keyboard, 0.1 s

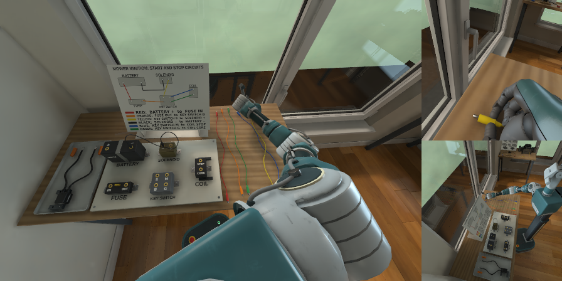R 243 645 622, -4 89 45, 100 0 9, 0, tips 18 36 106, 19 56 107, 7 43 65, -10 40 58, -22 41 53. Base. Head -29 57. Camera 645, 0 84 54, 100 0 0

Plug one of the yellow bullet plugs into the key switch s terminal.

> r10 thumb 0 -2 1 index 0 1 1 middle 0 1 0
